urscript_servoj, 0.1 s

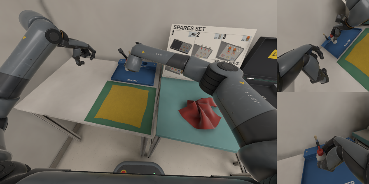R joints 80 26 -73 69 -147 56 -50, 731 96 840, 45 58 -68, 79 -62 0, 29, tips 16 23 123, 26 69 124, 6 69 125, -13 41 60. L joints 34 63 -9 113 71 -84 12, 589 290 944, 0 0 -100, -91 42 1, 20, tips 17 -21 108, 26 -71 109, 6 -44 75, -13 -40 67. Torso joints 504. Base. Head 2 50. Camera 127 3 1254, 64 2 -77, 3 -100 0
servoj([1.4038, 0.4619, -1.2664, 1.1959, -2.5692, 0.9766, -0.8668]) # right
rq_move(178) # right
set_thumb([0.016, 0.023, 0.123]) # right
set_index([0.026, 0.069, 0.124]) # right
set_middle([0.006, 0.069, 0.125]) # right
set_ring([-0.013, 0.041, 0.060]) # right
servoj([0.5856, 1.1077, -0.1533, 1.9654, 1.2395, -1.4726, 0.2142]) # left
rq_move(203) # left
set_thumb([0.017, -0.021, 0.108]) # left
set_index([0.026, -0.071, 0.109]) # left
set_middle([0.006, -0.044, 0.075]) # left
set_ring([-0.013, -0.040, 0.067]) # left
set_torso([0.504])
set_base([0.000, 0.000, 0.0000])
set_head([0.0333, 0.8719])

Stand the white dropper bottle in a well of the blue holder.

servoj([1.4186, 0.5020, -1.2545, 1.1925, -2.5565, 1.0576, -0.8308]) # right
rq_move(217) # right
set_thumb([0.018, 0.039, 0.120]) # right
set_index([0.025, 0.061, 0.123]) # right
set_middle([0.006, 0.061, 0.122]) # right
set_ring([-0.013, 0.042, 0.057]) # right
rq_move(202) # left
set_ring([-0.013, -0.040, 0.066]) # left
set_base([0.000, 0.000, -0.0003])
